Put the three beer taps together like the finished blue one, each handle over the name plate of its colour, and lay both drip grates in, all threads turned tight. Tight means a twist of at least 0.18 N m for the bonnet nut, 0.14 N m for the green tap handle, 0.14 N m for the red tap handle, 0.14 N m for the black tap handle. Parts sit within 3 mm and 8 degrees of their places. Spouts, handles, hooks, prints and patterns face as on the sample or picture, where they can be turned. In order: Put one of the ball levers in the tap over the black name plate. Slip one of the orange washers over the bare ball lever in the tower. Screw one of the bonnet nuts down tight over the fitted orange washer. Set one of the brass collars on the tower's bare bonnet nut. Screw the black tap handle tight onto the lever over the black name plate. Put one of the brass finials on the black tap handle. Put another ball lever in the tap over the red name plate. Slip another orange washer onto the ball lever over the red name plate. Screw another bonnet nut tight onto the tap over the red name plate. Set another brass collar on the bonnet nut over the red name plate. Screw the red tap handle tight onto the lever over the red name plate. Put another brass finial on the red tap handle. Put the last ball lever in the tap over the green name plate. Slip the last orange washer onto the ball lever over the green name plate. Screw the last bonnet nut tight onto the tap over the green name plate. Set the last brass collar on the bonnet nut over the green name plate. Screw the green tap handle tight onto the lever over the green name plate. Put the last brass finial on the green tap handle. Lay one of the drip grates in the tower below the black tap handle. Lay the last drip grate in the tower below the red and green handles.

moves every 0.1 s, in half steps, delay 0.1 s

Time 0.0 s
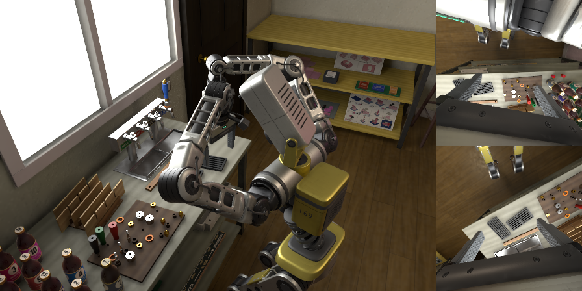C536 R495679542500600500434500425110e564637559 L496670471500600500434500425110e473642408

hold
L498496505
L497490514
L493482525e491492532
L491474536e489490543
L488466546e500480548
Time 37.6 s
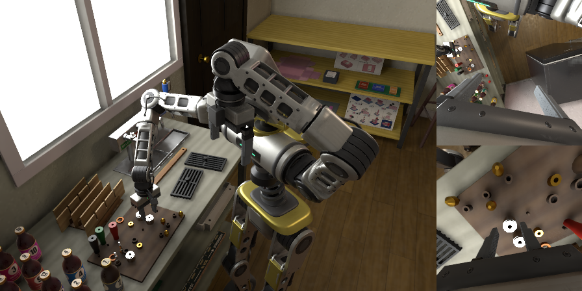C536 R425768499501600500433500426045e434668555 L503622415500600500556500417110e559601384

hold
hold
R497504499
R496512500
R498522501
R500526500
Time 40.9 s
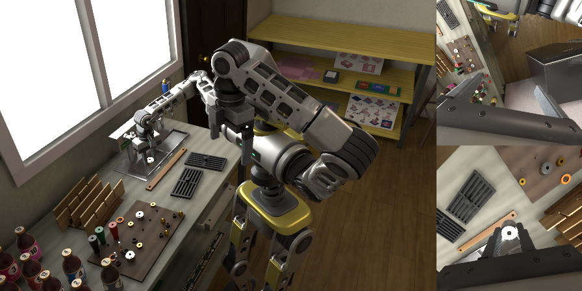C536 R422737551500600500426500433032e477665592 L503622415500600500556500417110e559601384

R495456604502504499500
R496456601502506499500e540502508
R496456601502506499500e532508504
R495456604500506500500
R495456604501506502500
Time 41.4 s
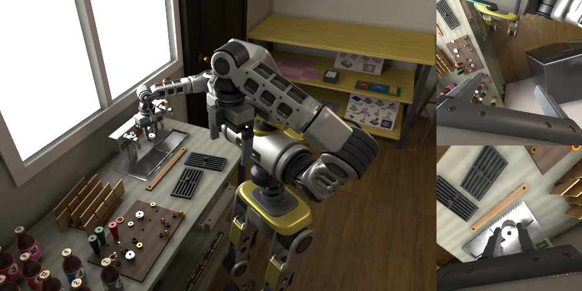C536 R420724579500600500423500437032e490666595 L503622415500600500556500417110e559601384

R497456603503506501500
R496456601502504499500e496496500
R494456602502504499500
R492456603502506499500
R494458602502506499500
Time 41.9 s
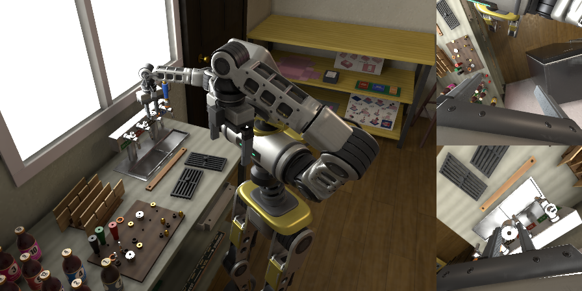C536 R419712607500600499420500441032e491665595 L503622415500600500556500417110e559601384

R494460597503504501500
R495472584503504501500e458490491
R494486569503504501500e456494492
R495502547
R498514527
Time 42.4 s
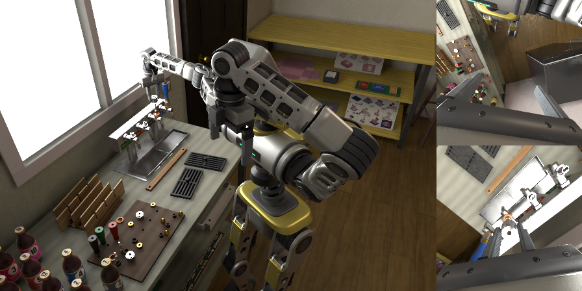C536 R418705630500600499417499444032e480661593 L503622415500600500556500417110e559601384

R498512512
hold
hold
hold
hold
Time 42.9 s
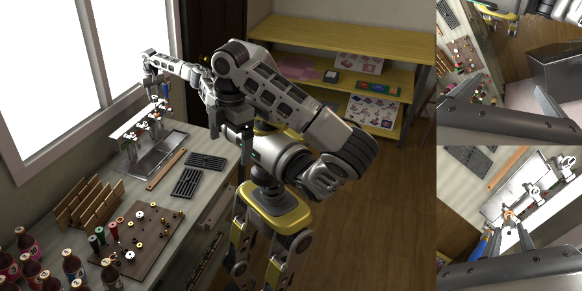C536 R418707632500600500417500444032e478661592 L503622415500600500556500417110e559601384

R500504500499502498500
R502510499
R499512498
R499510498
R500510500
R500510500
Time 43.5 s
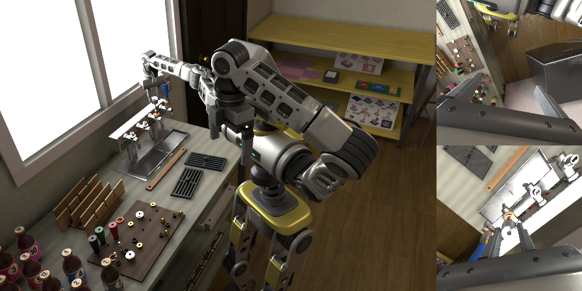C536 R418709632501600500417500445032e478661592 L503622415500600500556500417110e559601384

R500510500
R500510500
R500510500
R500510500
R500510500
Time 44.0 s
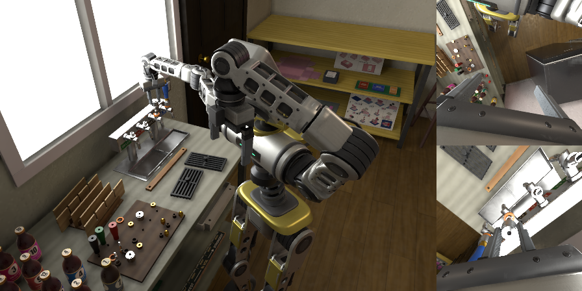C536 R418712632500600500417500445032e478662592 L503622415500600500556500417110e559601384

R500510500
R500510500
R500510500
R500510500
R500512500
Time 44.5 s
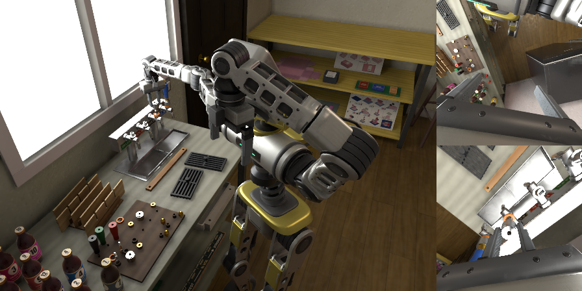C536 R418715632500600500417500445032e478662592 L503622415500600500556500417110e559601384

R500510500
R500510500
R499510498
R500510500
R500510500
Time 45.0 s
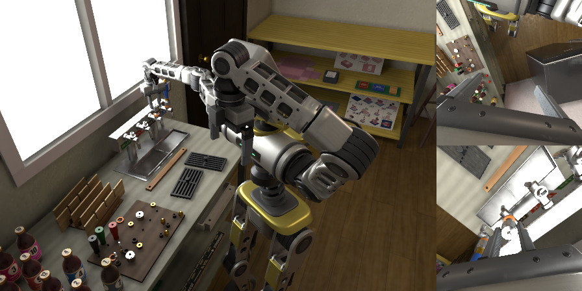C536 R418719632500600500417500445032e478663592 L503622415500600500556500417110e559601384

R500510500
R498506501
R498504501
R499502498
R501500497
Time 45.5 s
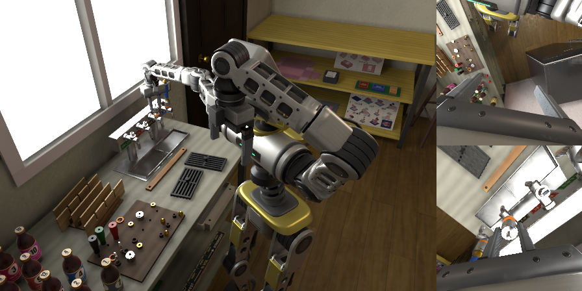C536 R418721632500600500417500445032e478664592 L503622415500600500556500417110e559601384

R504500498500492500500
R504500500500480500500
R501500502500472500500e500506500
R497500503500468500500
R496500500500478500500
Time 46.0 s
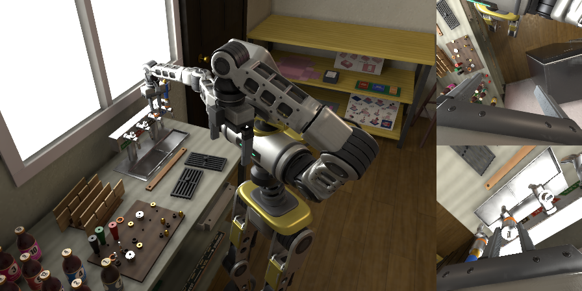C536 R418721632500600500425500434032e478664592 L503622415500600500556500417110e559602384

R498500496
hold
R503502501
R503506501
R501508502
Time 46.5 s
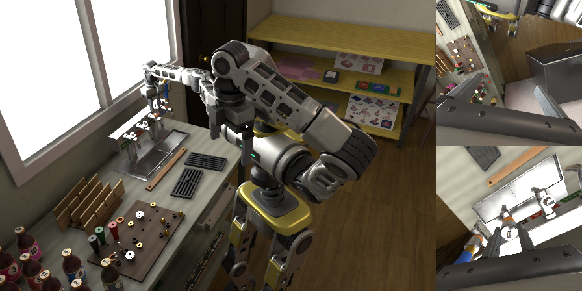C536 R418721632500600500431500427032e478664592 L503622415500600500556500417110e558602385

R500508500
R499508498
R500508500
R499506498
hold
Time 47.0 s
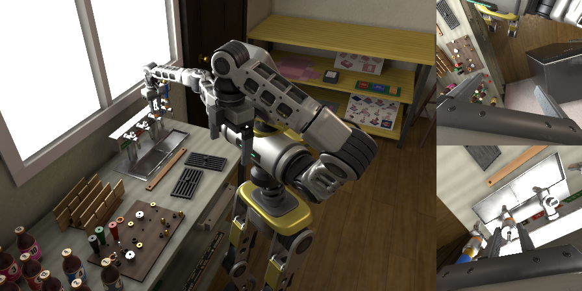C536 R418723632500600500431500428032e478665592 L503622415500600500556500417110e558602385

hold
R499506498500508500500
R499506498500546500500
R499506498497586499500e497504497
R499506498497606499500
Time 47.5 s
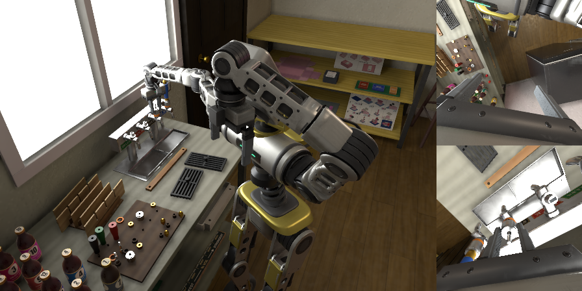C536 R418723632500600501416500445032e478665592 L503622415500600500556500417110e559601384

R499506498498610501500
R499506498500610500500e500508500
R499506498498610501500
R499506498498610501500
R499506498498612501500
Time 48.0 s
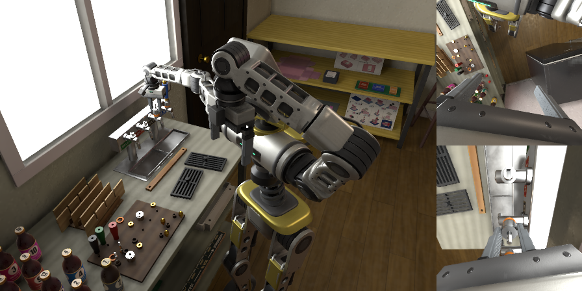C536 R418724632500600500406500533032e478665592 L503622415500600500556500417110e559601384

R499506498498612501500
R499506498498610501500e501508502
R499506498498610501500
R499506498498612501500
R499506498498612501500
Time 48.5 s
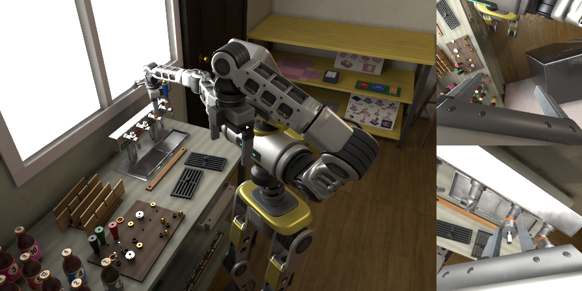C536 R418724632500600500480500598032e478665592 L503622415500600500556500417110e559601384

R499506498498610501500e501504502
R499506498497610499500
R499506498498610501500e498510501
R499506498498612501500
R499506498498612501500
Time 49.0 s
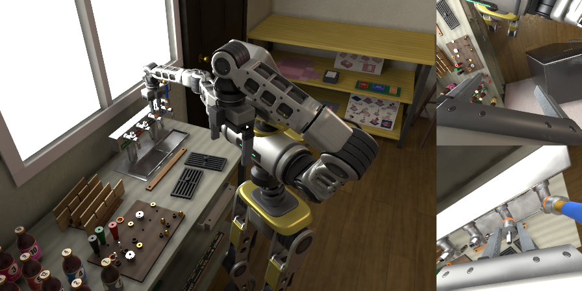C536 R418724632500600501574500568032e478666592 L503622415500600500556500417110e559601384

R499506498498610501500
R499506498498610501500e498508501
R499506498498612501500
R499506498498612501500
R499506498498610501500
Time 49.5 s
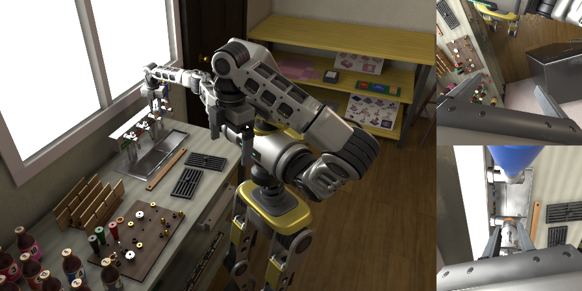C536 R418724632500600501596500471032e478666592 L503622415500600500556500417110e559601384

R499506498498610501500e502508499
R499506498498610501500
R499506498498612501500
R499506498500612500500
R499506498500604500500e500506500
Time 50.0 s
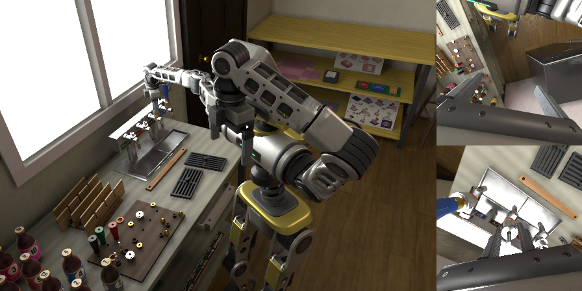C536 R418724632500600500524500403032e478666592 L503622415500600500556500417110e559601384

R499506498500572500500
R499506498500538500510
R499506498500516500500
hold
hold
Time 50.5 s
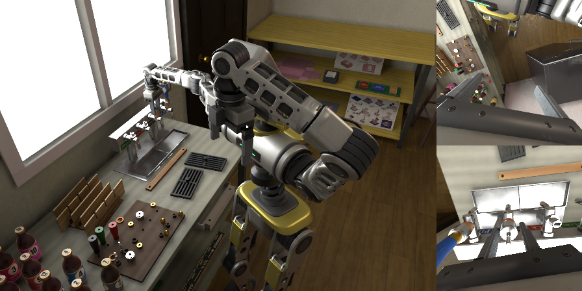C536 R418725632501600500469501405042e478667592 L503622415500600500556500417110e559601384

hold
hold
R500500500500454500500
R500500500500408500500
R500500500500390500500
R500500500500388500500e500506500
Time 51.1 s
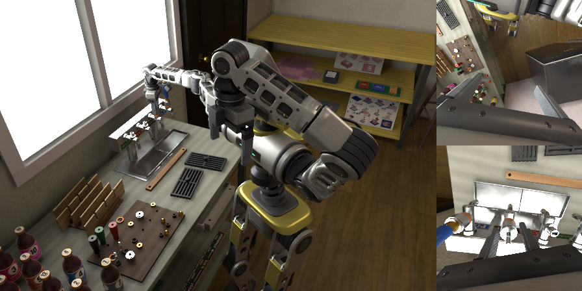C536 R418725632500600500512500401042e478666592 L503622415500600500556500417110e559601384

R500500500500388500500
R501500502500390500500
R500500500500390500500
R500500500500388500500e502500499
R498500501500388500500
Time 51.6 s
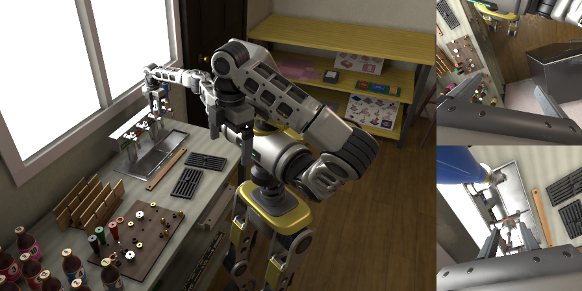C536 R418725632500600500587500451042e478666592 L503622415500600500556500417110e559601384

R500500500500390500500
R500498500501390502500e501504502
R500498500501388502500
R500500500500388500500
R500502500502390499500
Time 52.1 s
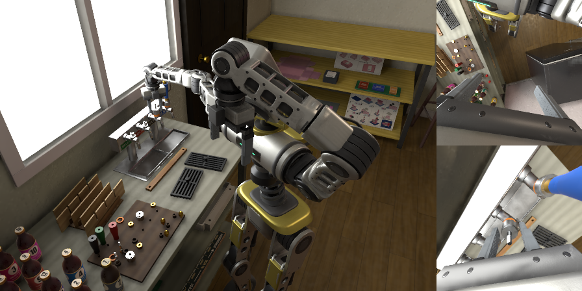C536 R418724632499600500586501551042e478666592 L503622415500600500556500417110e559601384

R500500500500390500500e502500499
R500500500500388500500
R500498500500388500500
R500498500500390500500e497504499
R500500500500390500500
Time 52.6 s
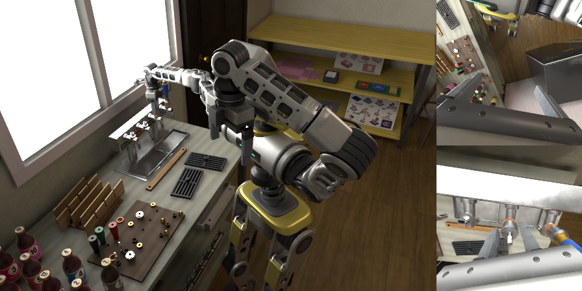C536 R418724632500600500499500600042e478665592 L503622415500600500556500417110e559602384

R500502500500388500500
R500500500500388500500
R500498500500390500500
R500498500500390500500e504502498
R500500500500388500500
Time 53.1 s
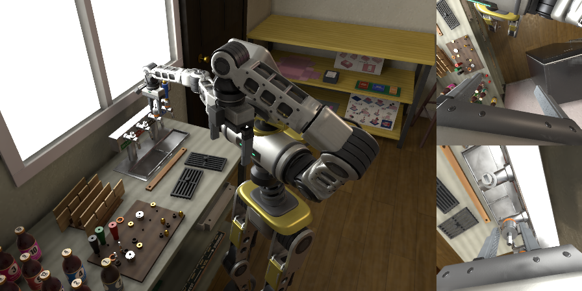C536 R418724632500600499413501549042e478664592 L503622415500600500556500417110e559601384

R500500500500388500500
R500500500500388500500e504500498
R500500500500390500500
R500500500500398500500
R500500500500436500500
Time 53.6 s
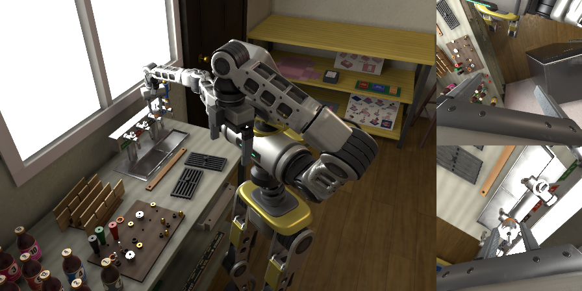C536 R418724632500600500414500449042e478665592 L503622415500600500556500417110e559602384

R500500500500476500500
hold
R500500500500500500460
R500500500500500500460
R500500500500500500466
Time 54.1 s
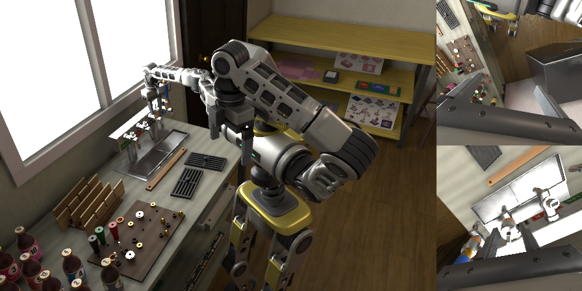C536 R418724632501600500432500426030e478664592 L503622415500600500556500417110e559602384

hold
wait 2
R499500498500546500500e502506499
R499500498500592500500
R499500498500610500500
R500500500500610500500e499506498
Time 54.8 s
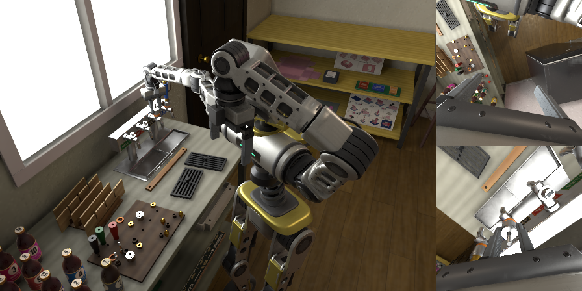C536 R418724632501600500412501453030e478665592 L503622415500600500556500417110e559601384

R500500500500610500500
R499500498500610500500
R499500498500610500500
R499500498500610500500e504502500
R500500500500610500500
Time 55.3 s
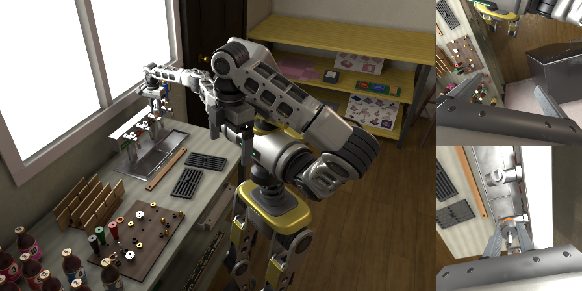C536 R418724632500600500420500560030e478665592 L503622415500600500556500417110e559601384

R499500498500610500500
R499500498500610500500e502502499
R499500498500610500500
R499500498500610500500
R499500498500610500500e502506499
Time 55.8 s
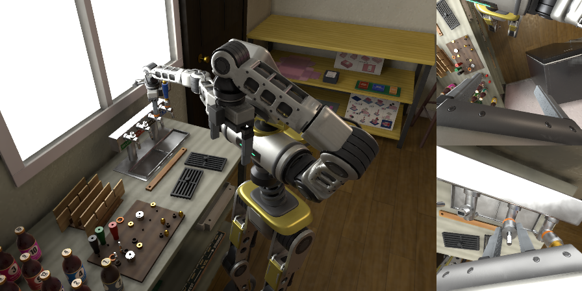C536 R418724632500600500501500600030e478665592 L503622415500600500556500417110e559601384

R499500498500610500500
R499500498500610500500
R499500498500610500500
R499500498500610500500e504506498
R499500498500610500500
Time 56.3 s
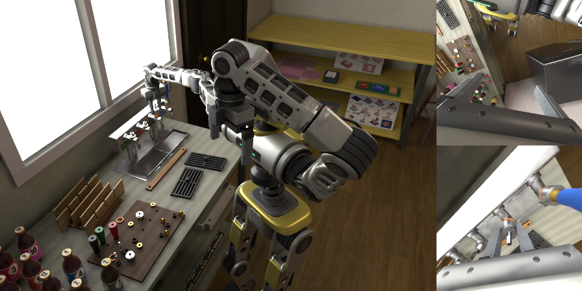C536 R418724632500600500586500550030e478665592 L503622415500600500556500417110e559601384

R499500498500610500500
R499500498500610500500
R499500498500610500500e502506499
R499500498500610500500
R499500498500610500500
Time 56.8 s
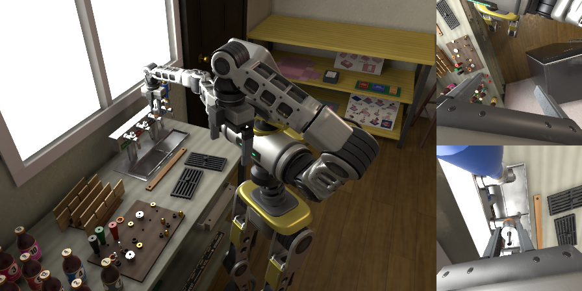C536 R418724632500600500587500451030e478666592 L503622415500600500556500417110e559601384

R499500498500610500500
R499500498500610500500e500502500
R499500498500610500500
R499500498500604500500
R499500498500572500500e499508498
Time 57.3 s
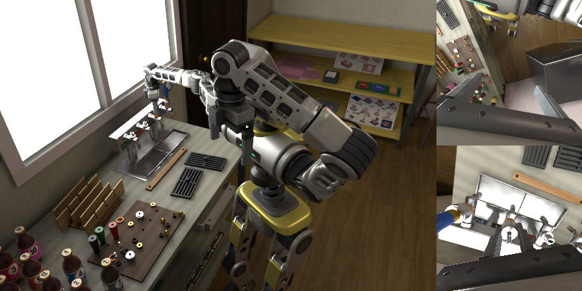C536 R418724632501600500503500400030e478666592 L503622415500600500556500417110e559602384

R499500498500536500512
R499500498500514500500
hold
hold
hold
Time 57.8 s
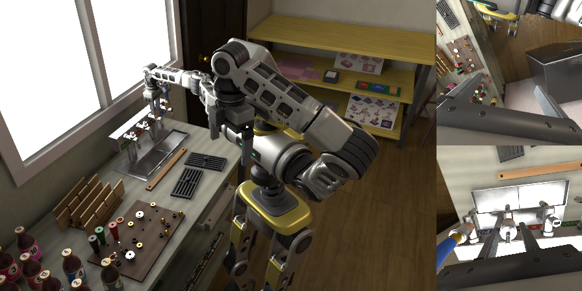C536 R418724632501600500468500405042e478667592 L503622415500600500556500417110e559601384

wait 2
R500500500500454500500
R500500500500408500500
R500500500500390500500
R500500500500388500500e504498500
R500500500500388500500
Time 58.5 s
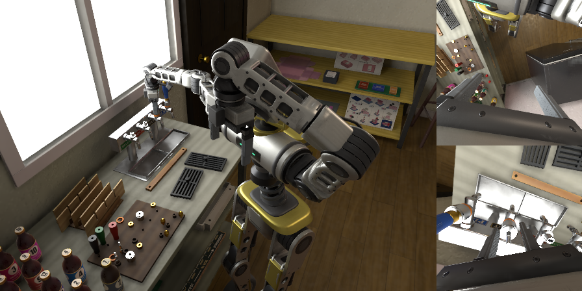C536 R418724632500600500532500405042e478666592 L503622415500600500556500417110e559601384

R498500501500390500500
R498500501500390500500e499500498
R501500502500388500500
R501500502501388502500
R500500500501390502500e503506501
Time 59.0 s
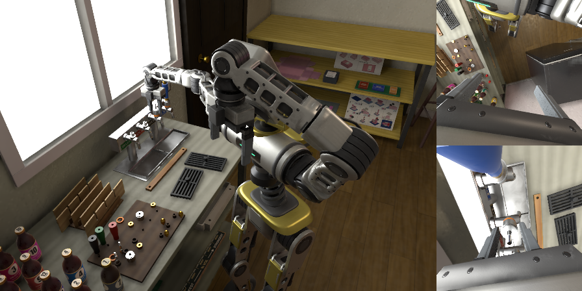C536 R418724632500600500595500470042e478666592 L503622415500600500556500417110e559601384

R499500498500390500500
R500502500500388500500
R500500500502388499500
R500500500502388499500e502500499
R500500500500388500500
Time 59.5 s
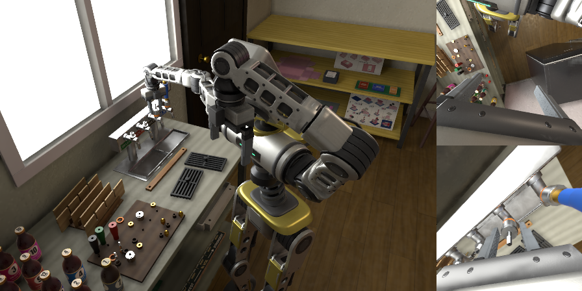C536 R418724632500600500566500575042e478665592 L503622415500600500556500417110e559601384

R500500500500390500500
R500500500500390500500e502500499
R500500500500390500500
R500500500500388500500
R500500500500388500500e497504499
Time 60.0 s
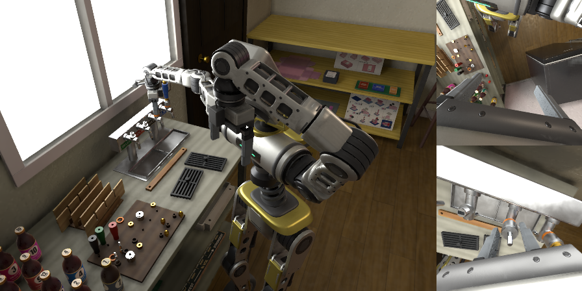C536 R418724632500600500479500598042e478665592 L503622415500600500556500417110e559602384

R500500500500390500500
R500500500500390500500
R500500500500388500500
R500500500500388500500e500502500
R500500500500390500500
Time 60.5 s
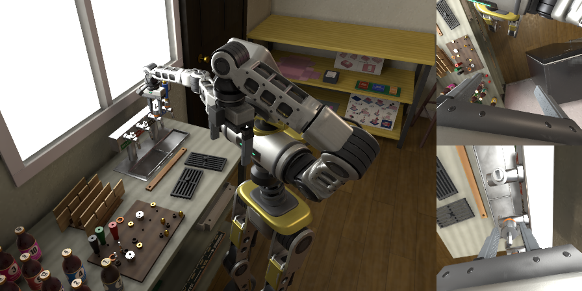C536 R418724632500600500405500530042e478665592 L503622415500600500556500417110e559601384

R500500500500390500500
R500500500500388500500
R500500500500396500500e502502499
R500500500500436500500
R500500500500476500500
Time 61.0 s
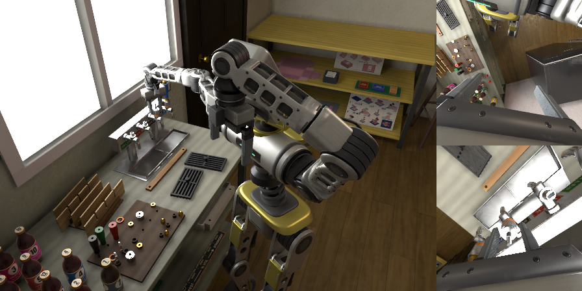C536 R418724632500600500425500434042e478665592 L503622415500600500556500417110e559602384

hold
R500500500500500500460
R500500500500502500460
R499500498500502500468
hold
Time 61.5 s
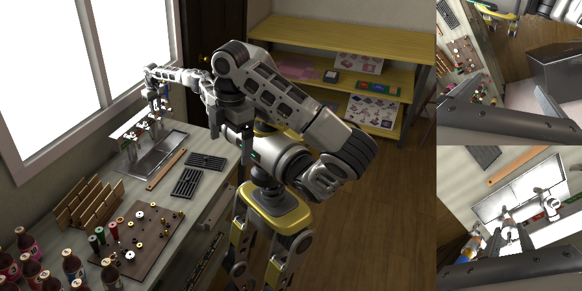C536 R418724632500600500432500427032e478665592 L503622415500600500556500417110e558602385

hold
hold
R499500498500546500500
R499500498500592500500e499506498
R499500498500608500500
R499500498500608500500
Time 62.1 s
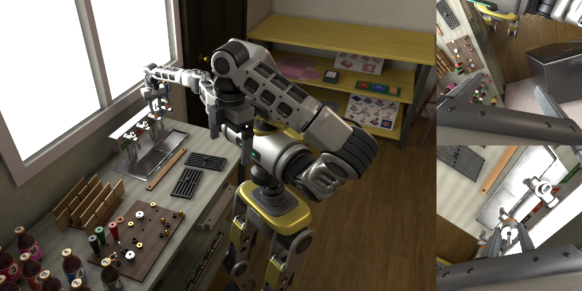C536 R418724632500600500404500473032e478665592 L503622415500600500556500417110e559600384

R499500498500610500500
R499500498498610501500
R499500498498610501500e498508501
R499500498500610500500
R499500498500610500500
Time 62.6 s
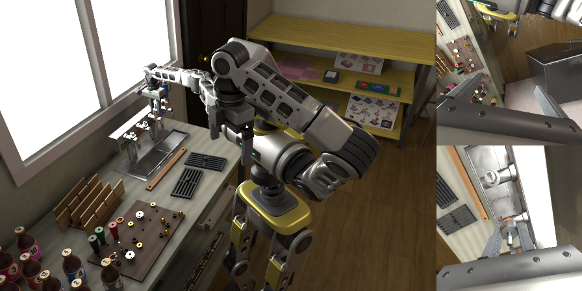C536 R418724632500600500420500561032e478665592 L503622415500600500556500417110e559601384

R499500498498610501500
R499500498498610501500e500506500
R499500498500610500500
R499500498500610500500
R499500498498610501500
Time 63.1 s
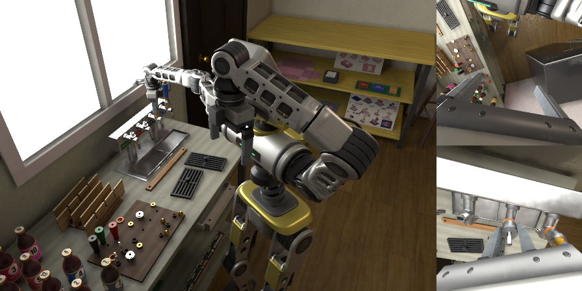C536 R418725632500600500511500599032e478666592 L503622415500600500556500417110e559601384

R499500498498608501500e502506499
R499500498498608501500
R499500498498610501500
R499500498498610501500
R499500498500610500500e504504498
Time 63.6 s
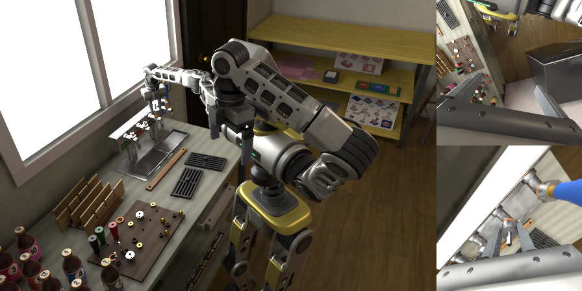C536 R418725632500600500591500542032e478666592 L503622415500600500556500417110e559601384

R499500498500610500500
R499500498499610503500
R499500498499610503500e503506501
R499500498500610500500
R499500498500610500500
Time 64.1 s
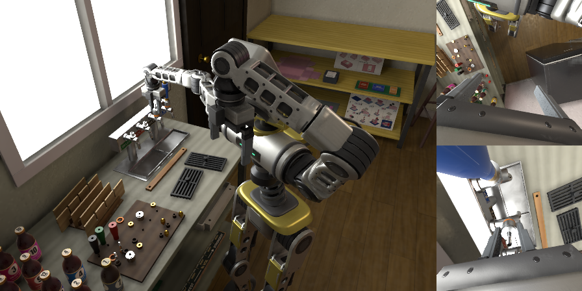C536 R418725632500600501582500443032e478666592 L503622415500600500556500417110e559601384

R499500498500610500500
R499500498500610500500e499508498
R499500498500610500500
R499500498501604502500
R499500498501572502500
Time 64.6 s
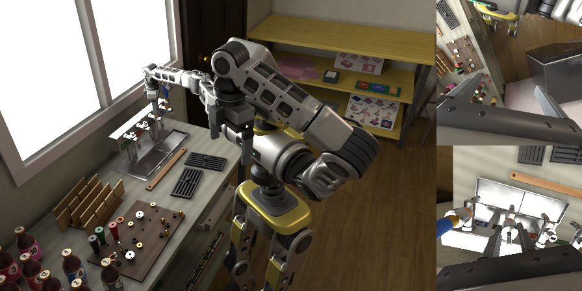C536 R418725632501600500494501400032e478667592 L503622415500600500556500417110e559601384

R499500498500536500510
R499500498500514500500
hold
hold
R501500502
